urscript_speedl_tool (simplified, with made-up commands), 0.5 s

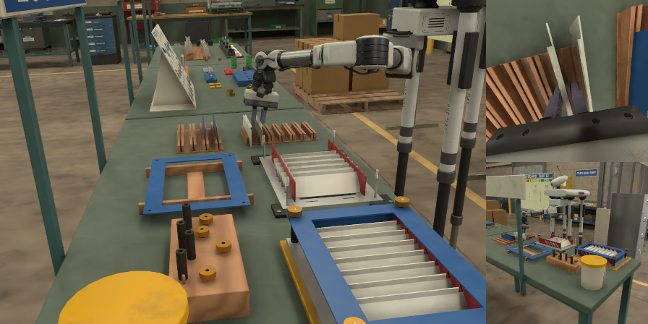R 33 444 1504, -17 99 -2, -98 -17 -12, 18. Base. Camera 488, -1 36 93, 100 3 0

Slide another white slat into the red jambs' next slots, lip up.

speedl(in_tool([0.000, 0.003, -0.018, 0.00, 0.00, 0.00]), a=5)
rq_move(255)
set_base([0.000, 0.000, 0.000])
